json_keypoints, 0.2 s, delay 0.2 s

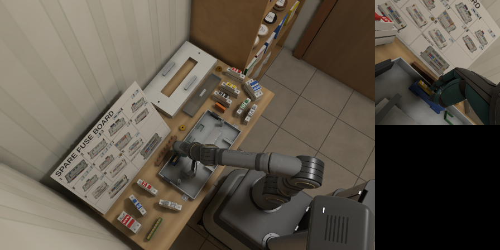R 439 105 40, 6 2 -100, 100 -5 6, 3, tips 12 30 104, 21 45 105, 5 47 105. Base. Camera 221 408 1290, 19 -31 -93, -81 -58 3
{"arm": {"points": [431.8, 103.0, 160.1, 427.5, 105.7, 39.6, 450.7, 104.6, 41.0], "thumb": [11.8, 30.0, 104.2], "index": [20.9, 44.7, 105.4], "middle": [4.6, 47.0, 104.8]}, "base": [0.0, 0.0, 0.000]}

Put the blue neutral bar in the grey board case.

{"arm": {"points": [432.6, 102.7, 164.8, 429.6, 105.2, 44.5, 449.6, 104.2, 45.6], "thumb": [13.2, 42.8, 100.3], "index": [18.2, 37.7, 103.5], "middle": [4.3, 41.1, 102.6]}, "base": [0.1, 0.1, 0.000]}
